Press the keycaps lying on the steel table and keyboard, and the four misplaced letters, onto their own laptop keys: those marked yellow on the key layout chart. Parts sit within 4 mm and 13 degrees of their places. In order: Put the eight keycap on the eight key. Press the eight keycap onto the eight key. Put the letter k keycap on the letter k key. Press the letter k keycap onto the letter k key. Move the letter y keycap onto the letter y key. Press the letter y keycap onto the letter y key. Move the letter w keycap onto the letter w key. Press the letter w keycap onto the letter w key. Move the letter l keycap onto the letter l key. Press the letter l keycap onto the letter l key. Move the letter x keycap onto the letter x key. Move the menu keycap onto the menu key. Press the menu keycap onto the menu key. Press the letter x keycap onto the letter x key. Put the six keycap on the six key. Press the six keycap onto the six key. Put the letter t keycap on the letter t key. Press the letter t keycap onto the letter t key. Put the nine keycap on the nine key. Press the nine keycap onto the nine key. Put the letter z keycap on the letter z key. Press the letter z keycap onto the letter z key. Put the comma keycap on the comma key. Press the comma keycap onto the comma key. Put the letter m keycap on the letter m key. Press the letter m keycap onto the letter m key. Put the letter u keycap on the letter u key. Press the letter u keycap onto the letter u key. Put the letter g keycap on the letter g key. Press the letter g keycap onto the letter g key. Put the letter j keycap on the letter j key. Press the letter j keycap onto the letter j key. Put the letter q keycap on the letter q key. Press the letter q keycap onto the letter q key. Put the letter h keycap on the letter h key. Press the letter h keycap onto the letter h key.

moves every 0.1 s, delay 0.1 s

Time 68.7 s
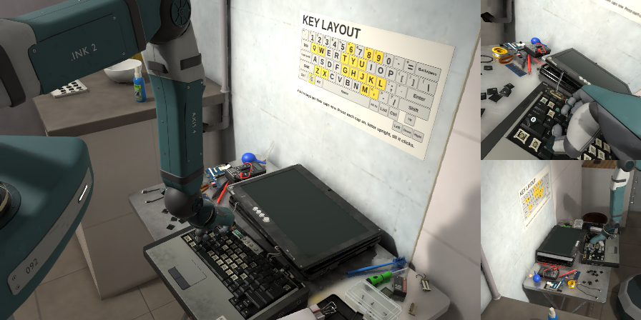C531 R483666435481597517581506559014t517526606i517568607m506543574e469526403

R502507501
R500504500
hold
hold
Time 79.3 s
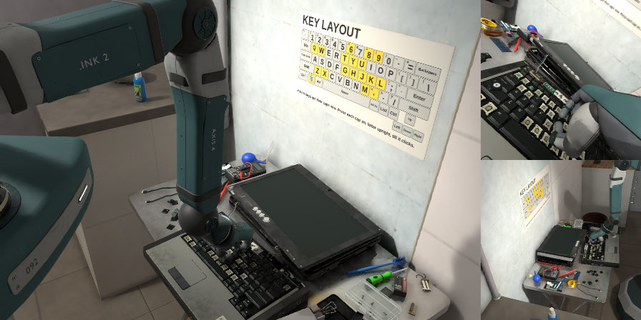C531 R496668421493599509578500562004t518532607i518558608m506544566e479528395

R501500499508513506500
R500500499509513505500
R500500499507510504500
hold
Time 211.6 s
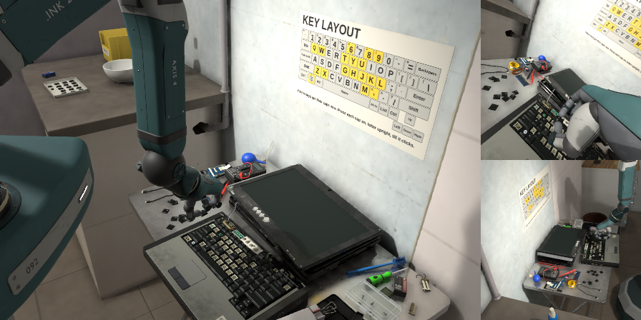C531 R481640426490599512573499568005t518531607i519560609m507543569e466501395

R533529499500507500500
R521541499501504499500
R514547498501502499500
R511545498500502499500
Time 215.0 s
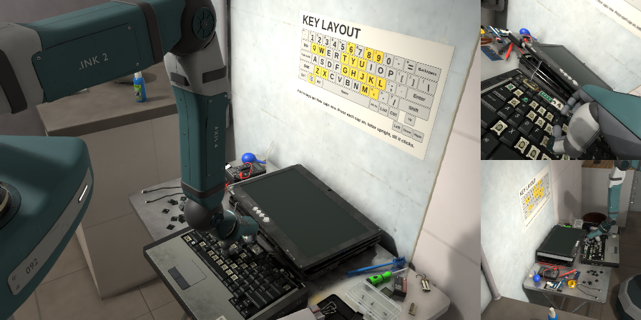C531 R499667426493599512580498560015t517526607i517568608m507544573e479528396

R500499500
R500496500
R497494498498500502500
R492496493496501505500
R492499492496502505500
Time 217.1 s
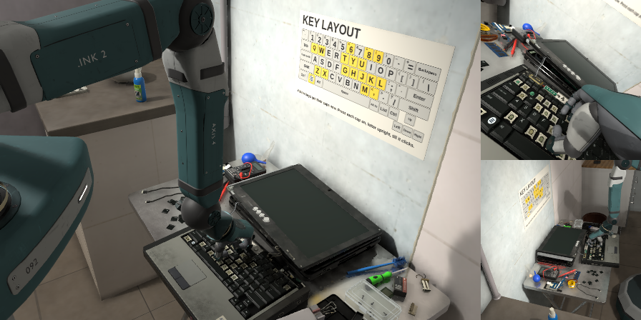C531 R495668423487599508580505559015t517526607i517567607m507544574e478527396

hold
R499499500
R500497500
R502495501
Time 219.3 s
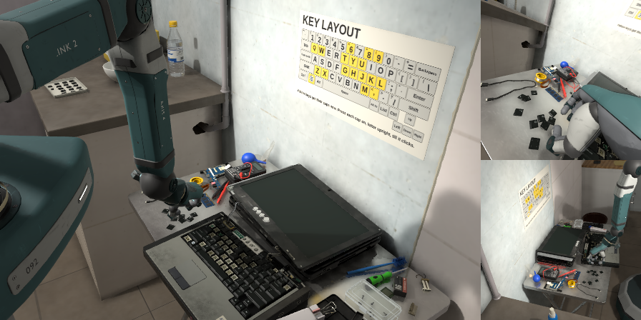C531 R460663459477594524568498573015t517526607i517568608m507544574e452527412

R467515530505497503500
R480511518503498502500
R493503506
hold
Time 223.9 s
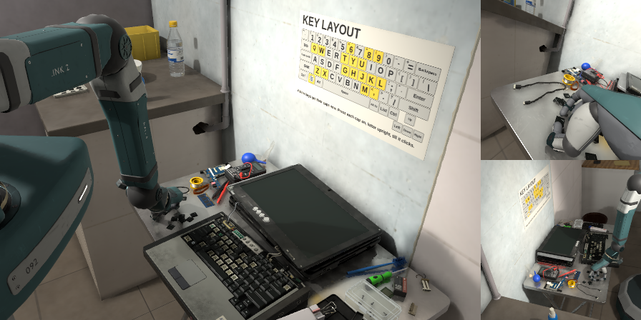C531 R445675472472592527563497578010t519529606i518565608m507544567e441542416

Rt497494501m500500505
Rt497495501i500499500
Rt497496501m499500502
hold
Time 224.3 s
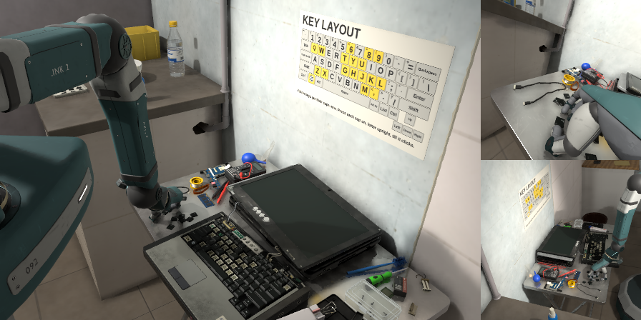C531 R445675472472592527563497577018t518524605i517570608m507544573e441542417

Ri500499500
R500502498
Rt497498502
hold
R500502499498497497500t499502501i500495500
R501501499495492493500t500503500
R501501499494491493500t500504500i501495500
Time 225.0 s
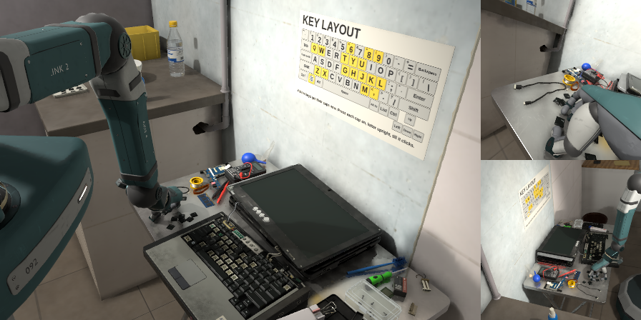C531 R445675472473593525562497579016t517524606i517568608m506544574e441542417

Rt500504500i501495500
R500502500i501495500
Rt500503501i501495500
Rt499503501i500495500
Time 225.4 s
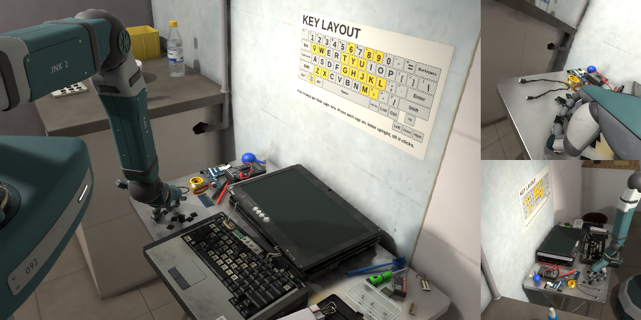C531 R446675471477596518555498583009t518529606i518561608m506544574e441541417

Rt499503501i500495500
Rt500499500i500499499
Rt500501499i501498498m500500499
R500501500m500500497
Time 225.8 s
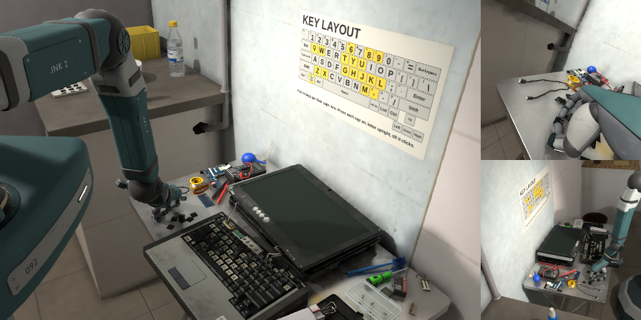C531 R446675471477596518555498583006t518530606i518559609m506544574e441540417

R500496500t499503500i500496499
R501489500m501500497
R501480499
R500481499t500502498i501496498m500500498
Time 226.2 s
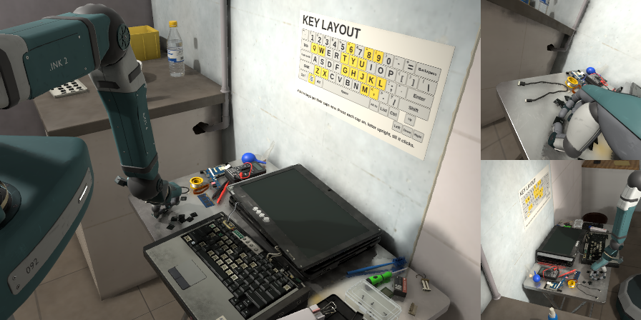C531 R446672471477596518555498583006t518531607i518559609m506544570e441538417

R500491500
hold
hold
R501489493496494496500
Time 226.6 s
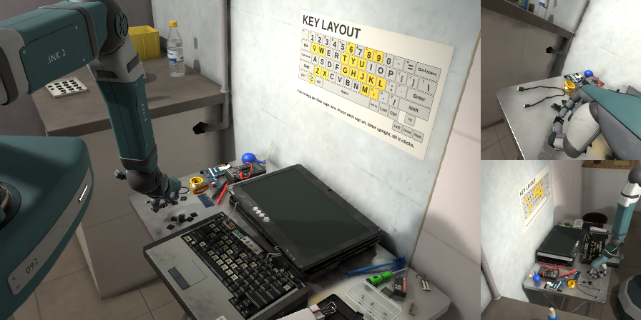C531 R446668471477596518555498583006t518531607i518559609m506544569e441534416

R503480486493489491500
R504484483492487490500
R503492483491487491500
R503496484491486491500
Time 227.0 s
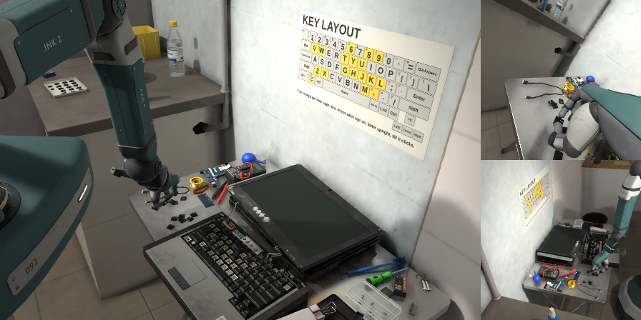C531 R448662465487599506541500591006t518531607i518559609m506544569e441526415

R504498484492486491500
R504499484492486492500
R503500484492486492500
R504500484492486493500
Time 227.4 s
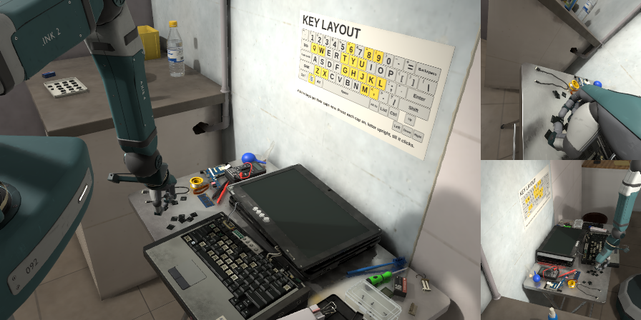C531 R450662457500600492522508597006t518531607i518559609m506544569e442521414

R504499483492486493500
R504499483492485493500
R504500483492485493500
R504500483492485494500
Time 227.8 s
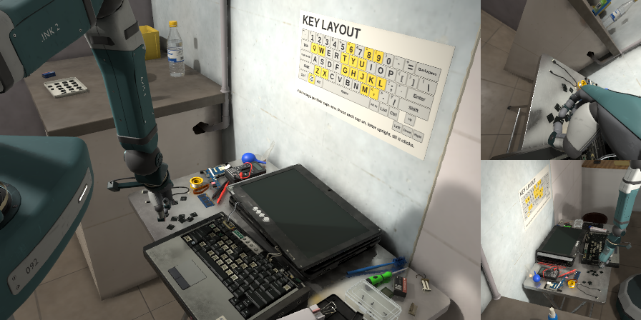C531 R452661449514597482501519598006t518531607i518559609m506544569e443518413

R504500484492485494500
R504500484492485495500
R503500483492484495500
R503500483492484495500
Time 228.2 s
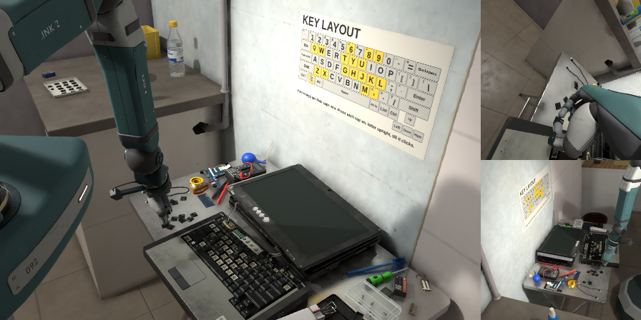C531 R454661442528593475480531593006t518531607i518559609m506544569e444517412

R504500483492484496500
R504500483493484496500
R504500483493484497500
R505500483493484497500
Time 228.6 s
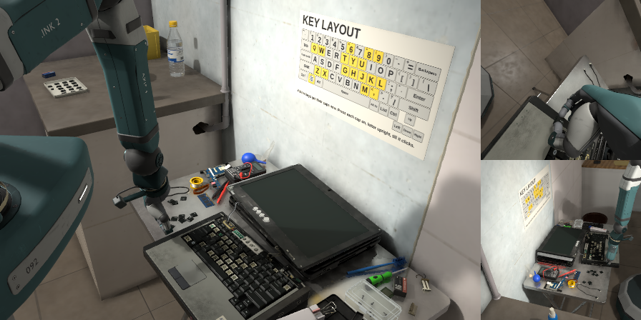C531 R456661434540588474461542581006t518531607i518559609m506544569e445515412

R505500483493484497500
R504500483493484498500
R503501484493485499500
R503506489495490499500
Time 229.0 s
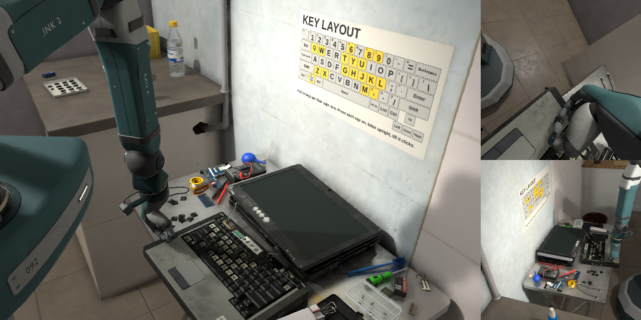C531 R458661427550583476444552565006t518531607i518559609m506544569e446514411

R502510494498495500500
R501507498
hold
R500500500500500500500
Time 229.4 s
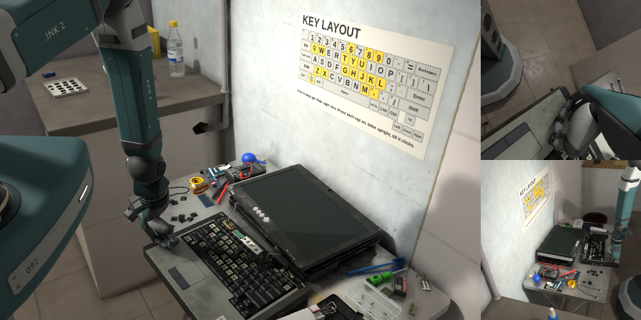C531 R459664425552582477440555559006t518531607i518559609m506544569e447517411

hold
Rt499501499i500496498m500500499
Rt500501500i500499499m500500499
Rt500499500i500501500m500500501
Rt500496501i500504500m500500501
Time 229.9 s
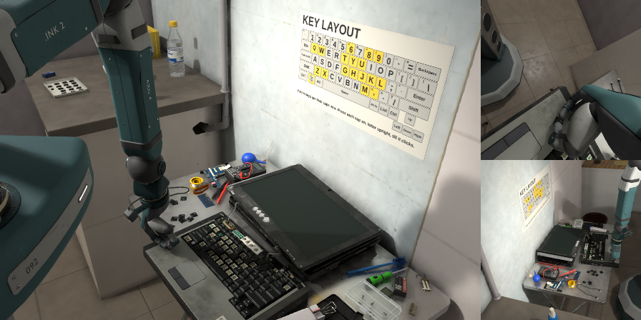C531 R459664425552582477440555559006t518531607i518559609m506544568e447517411

Rt500494501i500506500
Rt499493500i498512499m500500502
Rt499497499i498512499m500500504
Ri498511499
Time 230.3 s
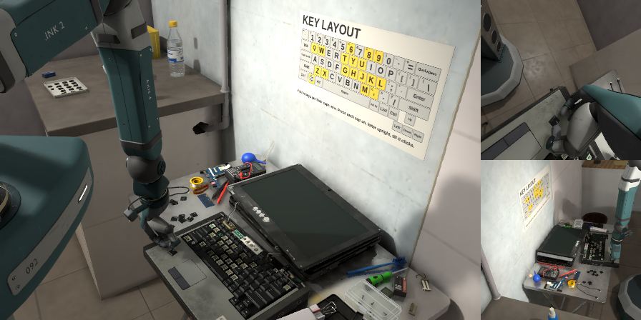C531 R458664425552582477440554559015t518524607i518565608m506544570e447517411

Ri499509499m500500503
Ri499507501
hold
hold
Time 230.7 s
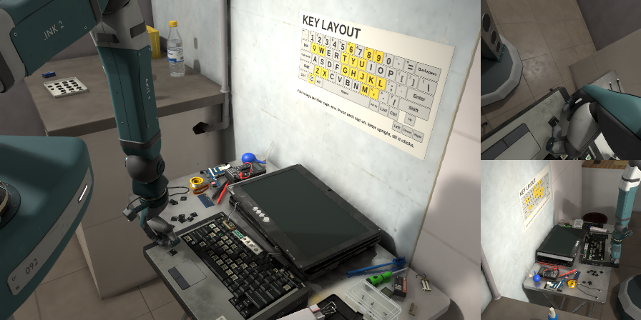C531 R458663425552582477440554559018t517524607i517572606m506543574e447517411

R502501498i499503502
R502495498i499502502
R503490499
R502492500i500497500
R501497499i501495500
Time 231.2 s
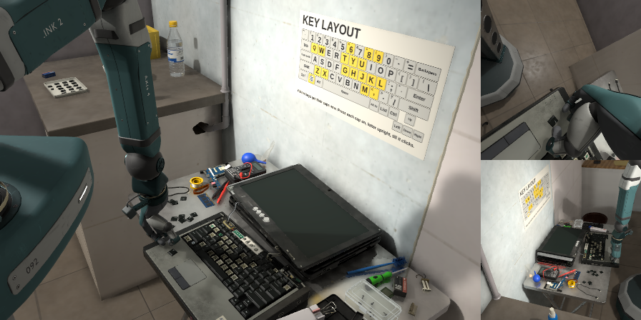C531 R458661425552582477440554559019t517524607i516574608m506543574e447514411

Ri501496499
hold
R501500500501502500500
R502499499504513501500t500501499i500498499m500500499
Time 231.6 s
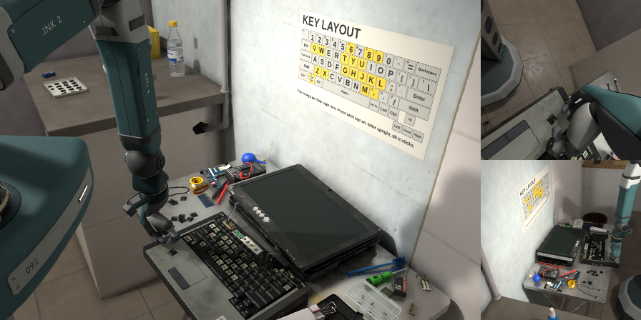C531 R458661425552582477440555559017t517524607i517570608m506543574e447514410

R503499498508524502500t500502500i500498500m500500501
R504499497511529503500t500500499i500498500m500500499
R503499497512530504500t500499500i500501500m500500501
R503499498512529505500t500501500i500498500m500500499
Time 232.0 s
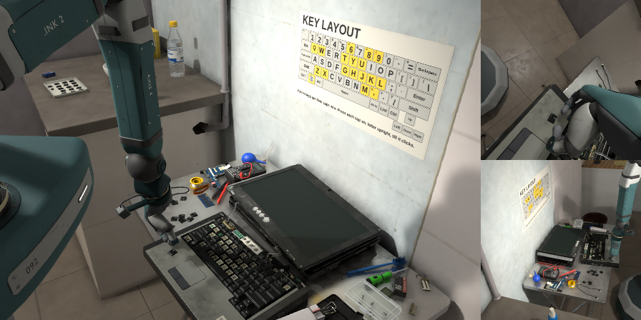C531 R459660424541586471460546579015t517526606i517568607m506543574e449513409

R504499497512529505500t500500501i500500501m500500501
R504500497512529506500t500501500i500498500m500500499
R504500497513528507500i500501500m500500501
R503500496513528507500
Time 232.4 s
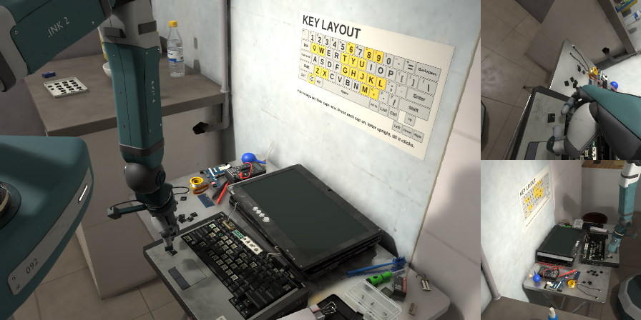C531 R460660423521594474497528596015t517526607i517568608m506543574e453514408

R503499497514527508500i500501500
R504499497514527508500
R504500496515527509500
R503501496516526510500
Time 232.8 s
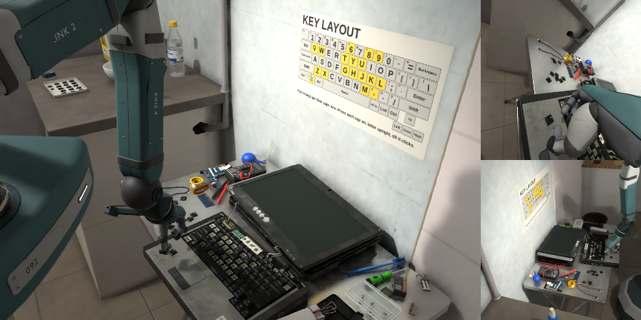C531 R461660422501599489536510593015t517526606i517568608m506543574e457517408

R503500497515523510500
R502500498509514506500
R501500499503505502500
hold
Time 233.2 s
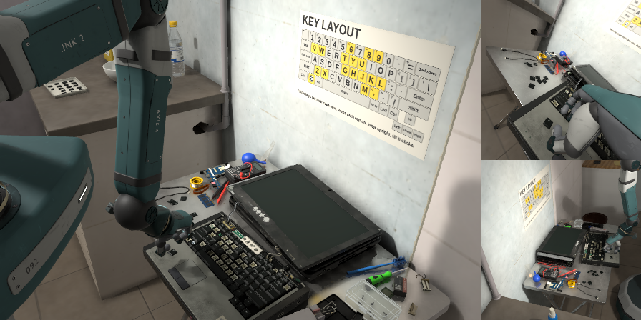C531 R461660422488599511563499577015t517526606i517568608m506543574e460523408

hold
hold
R498508503501501501500
R496515505502501501500
R496516505502501501500
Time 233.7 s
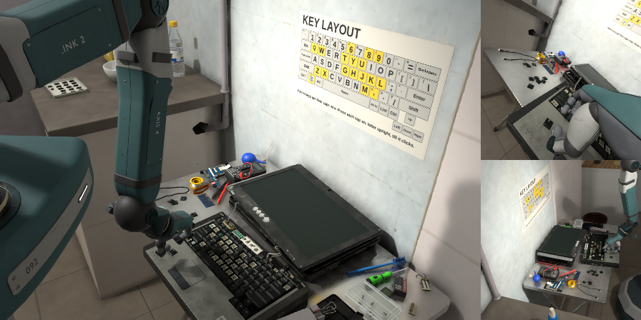C531 R461661422487598512564499577015t517526606i517568608m506543574e460524408

R497513504
R498510501
R499508500500500500500
R500504500
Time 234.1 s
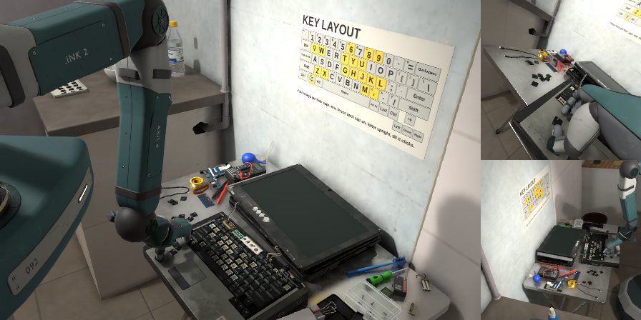C531 R459668424486598514565498576015t517526606i517568608m506543574e459531409

hold
Rt500499501
hold
Rt501504501i501495500
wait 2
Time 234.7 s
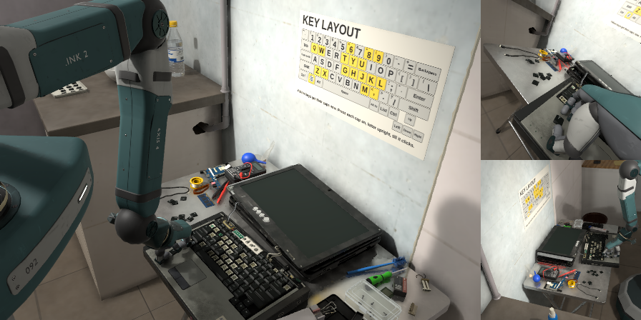C531 R459668424486598514565499576013t517527606i518566608m506543574e459531410

Ri500495500
Ri500495500
Rt500502500i500495500
Rt500503500i501495500
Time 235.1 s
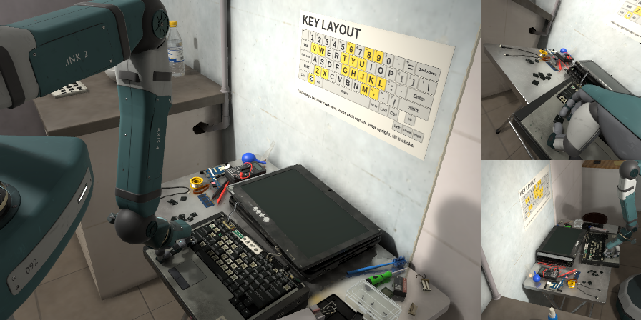C531 R459668424486598514565499576007t518530606i518560608m506543574e459531410

Rt500502501i500499500
Rt499501500i500498499m500500499
Rm500500497
hold
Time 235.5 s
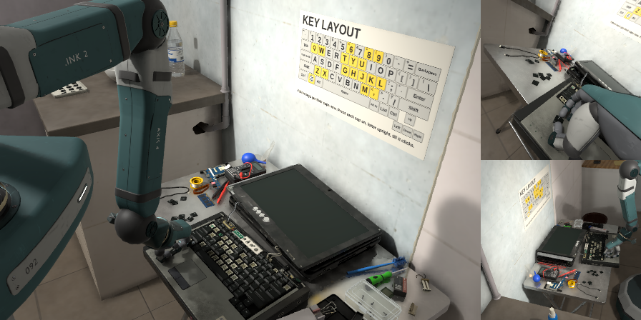C531 R459668424486598514565499576006t518531606i518560608m506543574e459531410

R500498500m500500497
R500494500
R500485500t500501499m500500497
R500479500
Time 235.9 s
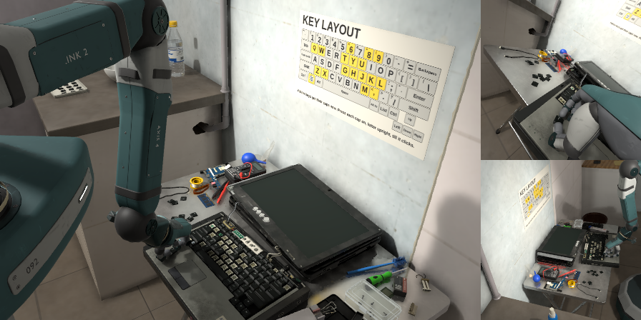C531 R459666424486598514565499576006t517531606i518560608m506543571e459530409

R500485500
hold
hold
R500500500
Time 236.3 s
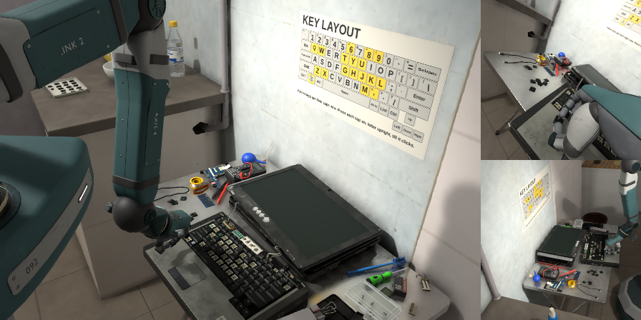C531 R460661424486598514565498576006t518531606i518560608m506543569e459524409

R504500500500501500500
R522500500500505500500
R542500501499510500500
R552500501499511500500
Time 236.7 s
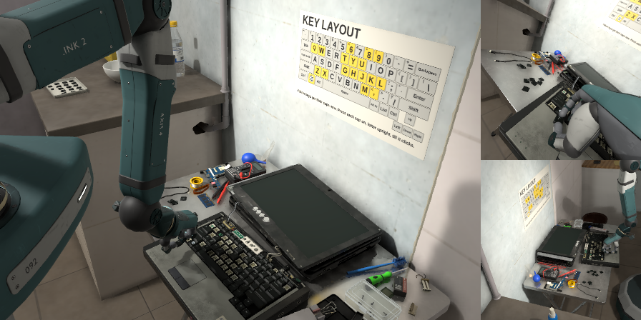C531 R466661424487598514569499572006t518531606i518560608m506543568e461524407

R553501501499510499500
R552506500499509499500
R548511499500508499500
R530508499500505499500
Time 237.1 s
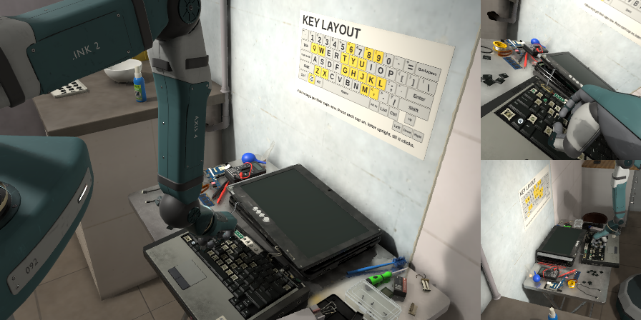C531 R488663425490598515579499561006t518531606i518560608m506543568e473524399

R511503498
hold
hold
hold
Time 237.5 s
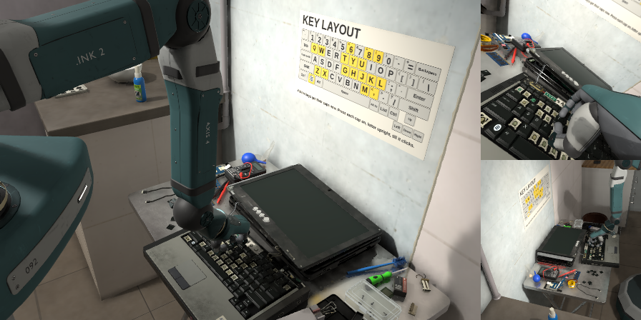C531 R493665425491598515581499559006t518531606i518560608m506543568e477526397

hold
hold
R500503500499499499500
R500506500498497499500
R500506501
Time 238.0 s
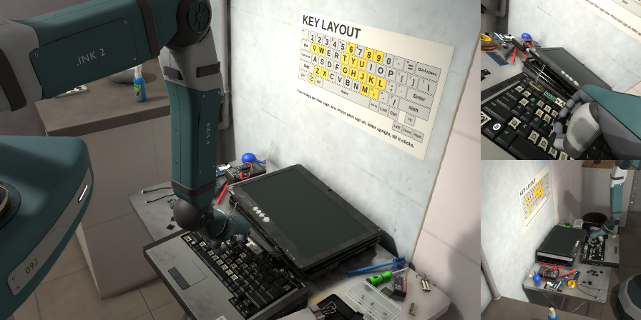C531 R494665425491599514580499560006t518531606i518560608m506543568e477526397

R500504500
R500502499
hold
R500500500
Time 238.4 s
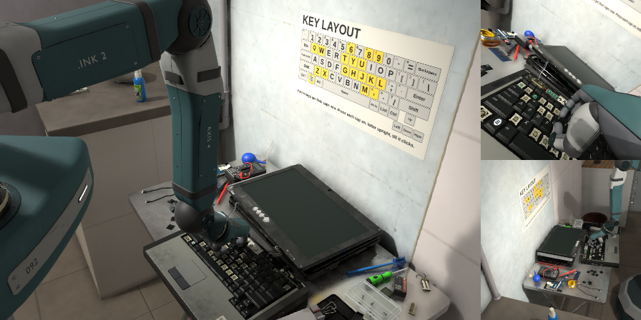C531 R494667425491599513579499561006t518531606i518560608m506543568e477528397

hold
Ri500499499
Ri500499500
Rt500499500i500501500
Rt500496501i500503500
R500500500t499494502i499505500
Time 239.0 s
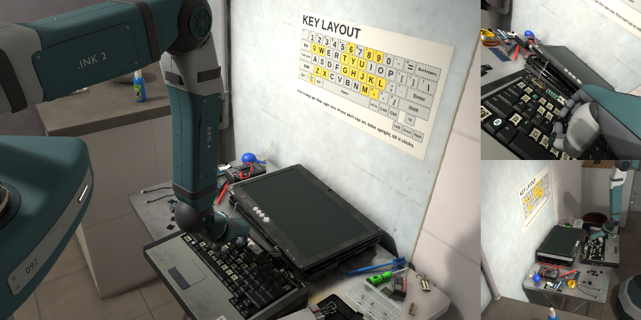C531 R494667425491599513579499561006t518531606i518560608m506543568e477528397

Rt500496500i499507500m500500503
Rm500500504
Rt500500499m500500504
Rm500500503
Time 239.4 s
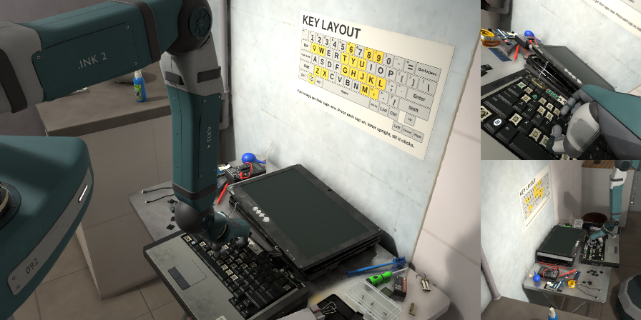C531 R494667425491599513579499561014t517526606i517567608m506543571e477528397

hold
hold
R500497500
R499494499
R494495496498501503500m500500501
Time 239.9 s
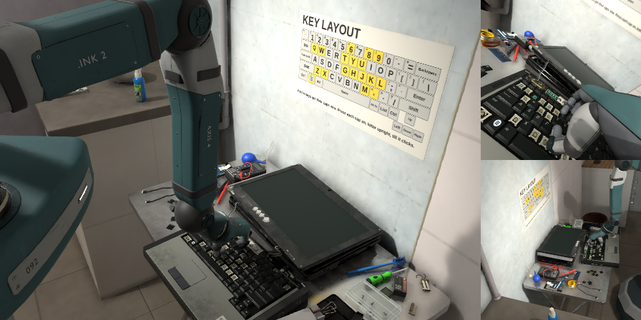C531 R494666425491599513579499561015t517526606i517568608m506543574e477528397

R491497493496501506500
R493498495497501504500
hold
hold
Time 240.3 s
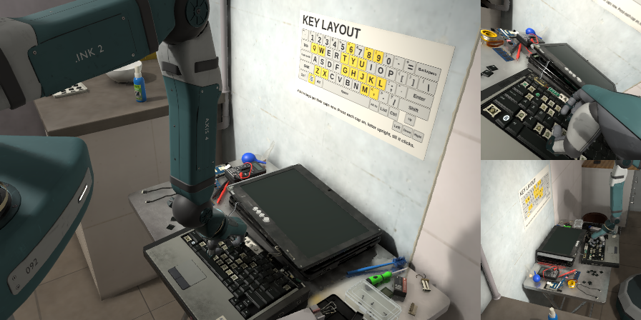C531 R490665423486599510580505560015t517526606i517568608m506543574e476524397

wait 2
R497504498
R495506497499499500500
R496505498
R499503500
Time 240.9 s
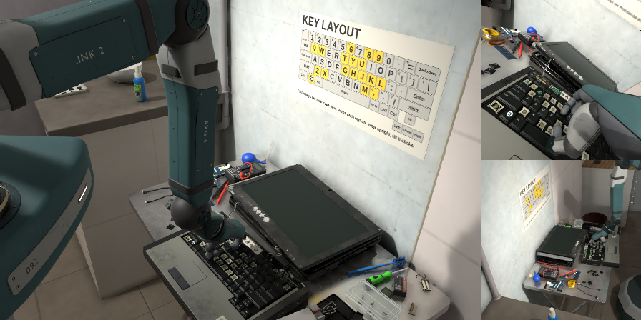C531 R489667422486599509580506560015t517526606i517568608m506543574e476525397

R500502500
hold
R500501500
hold
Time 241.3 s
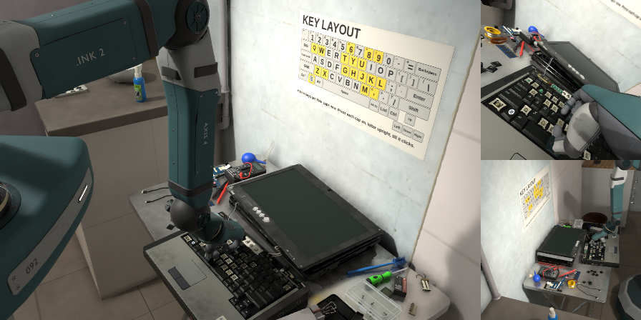C531 R489667422486599509579506561015t517526606i517568608m506543574e476526398

R500502500
Ri500501500
Ri500501500
R499501500
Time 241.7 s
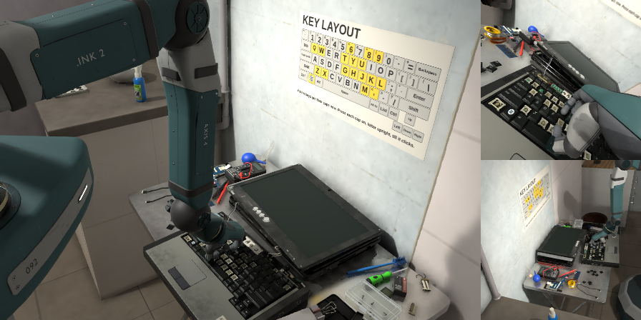C531 R489668422486599509579506560014t517526606i517567607m506543574e476527398

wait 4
R500502500
Ri500500501
R499501500
hold
Ri500501502
R499499500
R500497500
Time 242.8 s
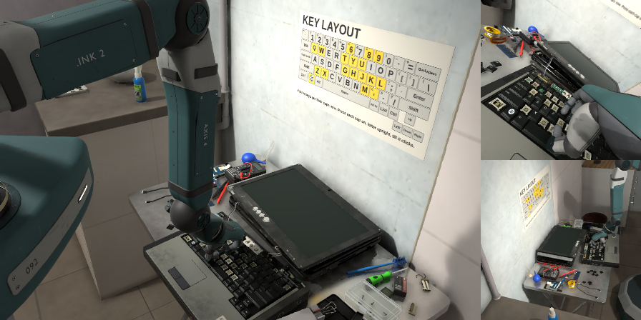C531 R489668422486599509579506560015t517526606i517568608m506543574e476527398

R502495501i499501501
R505493502500501500500i499500500
hold
Ri500499499
